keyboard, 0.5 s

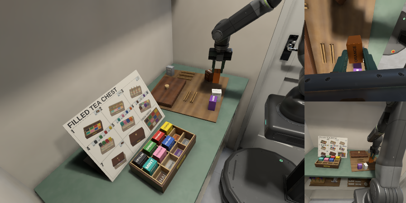R 310 502 824, 0 100 0, 95 0 -31, 33. Base. Camera 667, -7 64 77, 99 11 0

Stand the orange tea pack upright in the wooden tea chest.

> a84 r26 s105 e6 x33
